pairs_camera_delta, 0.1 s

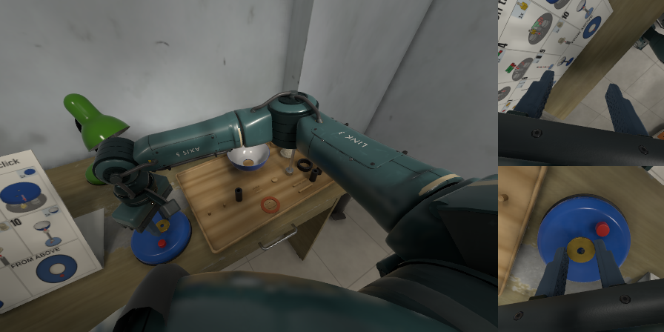R -212 138 458, -1 70 71, -27 68 -68, 32. L -465 64 221, -1 70 71, 80 43 -42, 64. Base. Head -22 45. Camera 502, 0 -71 -71

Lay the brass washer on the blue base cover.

R: position x=-7 y=+1 z=+4 grip=-32
